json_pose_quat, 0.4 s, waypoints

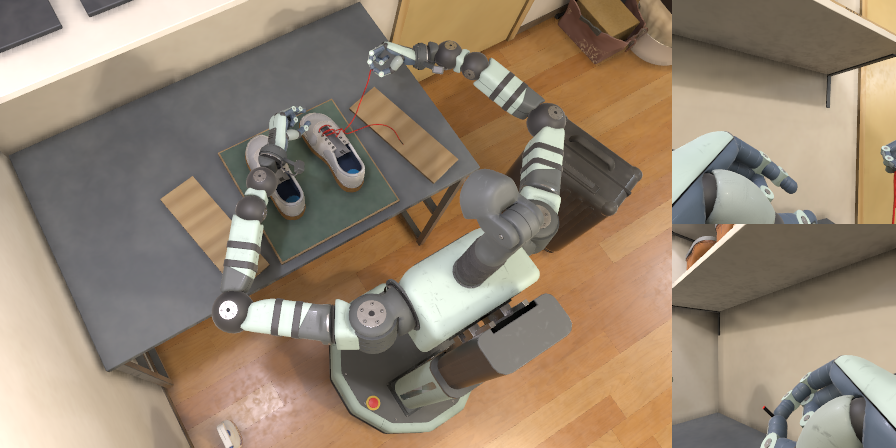R 612 -133 1048, -6 91 -40, 84 26 47, 0, tips 14 35 91, 16 45 92, 6 38 53, -8 36 47. L 576 81 1052, 14 -92 -38, -88 6 -47, 9, tips 12 -24 105, 13 -55 106, 5 -36 62, -8 -34 55. Base. Camera -35 455 2260, 26 -23 -94, -52 -85 6
{"right": {"position": [0.612, -0.133, 1.048], "rotation": [0.285, -0.391, -0.741, -0.466], "gripper": 0.000, "thumb": [0.014, 0.035, 0.091], "index": [0.016, 0.045, 0.092], "middle": [0.006, 0.038, 0.053], "ring": [-0.008, 0.036, 0.047]}, "left": {"position": [0.576, 0.081, 1.052], "rotation": [0.239, 0.464, -0.688, 0.504], "gripper": 0.009, "thumb": [0.012, -0.024, 0.105], "index": [0.013, -0.055, 0.106], "middle": [0.005, -0.036, 0.062], "ring": [-0.008, -0.034, 0.055]}, "base": [0.000, 0.000, 0.000]}

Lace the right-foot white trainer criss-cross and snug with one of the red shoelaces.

{"right": {"position": [0.612, -0.098, 1.094], "rotation": [0.319, -0.476, -0.631, -0.523], "gripper": 0.001, "thumb": [0.015, 0.042, 0.087], "index": [0.017, 0.038, 0.088], "middle": [0.005, 0.037, 0.054]}, "left": {"position": [0.575, 0.070, 1.077], "rotation": [0.276, 0.502, -0.608, 0.550], "thumb": [0.012, -0.024, 0.104]}}
